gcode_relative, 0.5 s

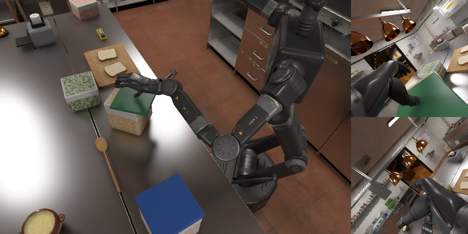R 377 106 619, 17 99 0, 99 -17 3, 96, tips 15 -12 123, 21 106 124, 4 106 125, -13 107 122, -28 104 102. L 622 305 222, 64 -2 -77, -77 3 -64, 72, tips 15 -3 125, 21 -90 126, 4 -91 126, -12 -92 122, -28 -93 108. Camera 191 996 956, 20 -62 -76, -95 -31 1

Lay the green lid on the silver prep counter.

T1 G91 G1 X-0.6 Y0.0 Z0.1
T2 G91 G1 X-65.6 Y2.9 Z18.0 A-0.5 B-12.6 C0.3 S39.6
T2 M100 (thumb) 0.1 -14.3 0.1
T2 M100 (index) 0.0 11.3 -0.2
T2 M100 (middle) 0.0 11.6 0.0
T2 M100 (ring) 0.0 12.6 0.0
T2 M100 (little) 0.1 11.3 0.6
